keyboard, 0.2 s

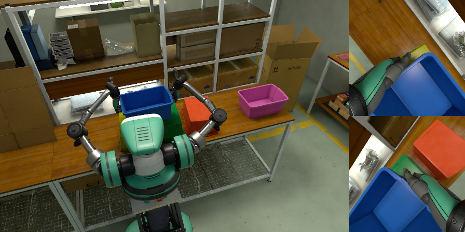R -98 1074 1457, -84 55 1, 48 72 50, 0, tips 63 96 80, 23 72 94, 5 77 100, -13 70 95, -31 61 86. L -358 1082 1386, 64 67 37, 71 -70 3, 0, tips 64 -95 80, 23 -74 98, 5 -78 104, -13 -73 99, -31 -61 86. Base. Camera 1401, -2 65 76, 100 3 0

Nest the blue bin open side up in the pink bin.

R> index 0 -1 -1 L> thumb 0 -1 0 B 0 -50 0.0
